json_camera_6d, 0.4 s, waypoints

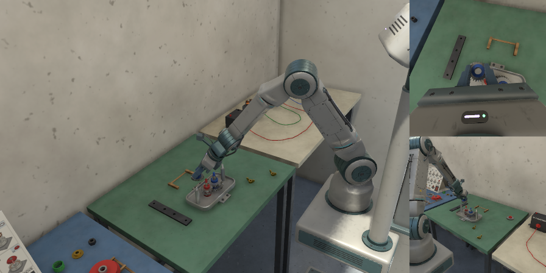R -31 145 1400, -55 61 58, 30 -50 81, 31. Base. Camera 970, -7 -86 -50
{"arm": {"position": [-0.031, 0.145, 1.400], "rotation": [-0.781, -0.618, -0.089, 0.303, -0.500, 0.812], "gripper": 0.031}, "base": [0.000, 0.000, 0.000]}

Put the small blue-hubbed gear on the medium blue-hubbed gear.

{"arm": {"position": [0.033, 0.117, 1.452], "rotation": [-0.756, -0.654, -0.032, 0.393, -0.493, 0.776], "gripper": 0.000}, "base": [0.000, 0.000, 0.000]}
